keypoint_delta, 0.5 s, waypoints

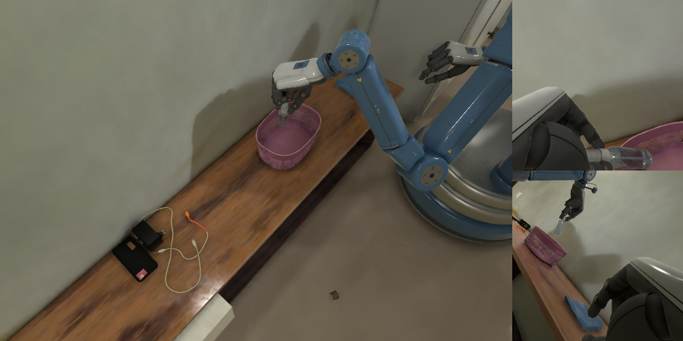R 665 950 1062, -64 77 7, -77 -64 -5, 12, tips 21 43 176, 31 90 178, 2 62 106, -14 57 94, -30 55 84. L 85 784 752, -15 98 -9, 93 11 -34, 6, tips 21 -47 177, 22 -86 178, 9 -64 89, -15 -61 79, -31 -59 72. Camera 1038, 0 84 55, 100 1 0

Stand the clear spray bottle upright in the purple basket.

R500500500496497500503503500t500500500i499500500m500500499r500500500l500500499 L515562540502499488517503489t503484496i503516495m500500500r500500500l501500500
